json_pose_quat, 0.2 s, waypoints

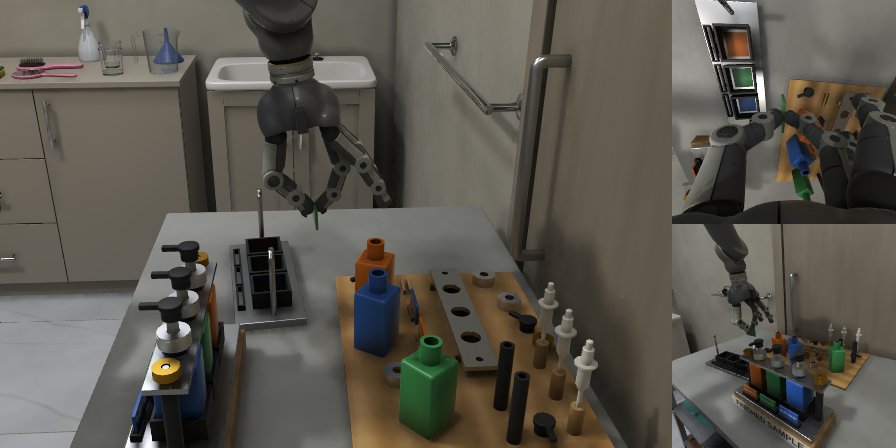R 513 353 150, 13 5 -99, 93 33 14, 0, tips 0 -13 175, 30 96 176, 0 9 178, -30 96 176. Camera 748 -539 537, -20 89 -42, 98 22 0
{"arm": {"position": [0.513, 0.353, 0.150], "rotation": [0.040, 0.576, 0.814, 0.059], "gripper": 0.000, "thumb": [0.000, -0.013, 0.175], "index": [0.030, 0.096, 0.176], "middle": [0.000, 0.009, 0.178], "ring": [-0.030, 0.096, 0.176]}}

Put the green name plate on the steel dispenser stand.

{"arm": {"position": [0.452, 0.345, 0.141], "rotation": [0.045, 0.565, 0.821, 0.066], "thumb": [0.000, -0.005, 0.172], "index": [0.030, 0.094, 0.176], "middle": [0.000, -0.004, 0.171], "ring": [-0.030, 0.094, 0.176]}}
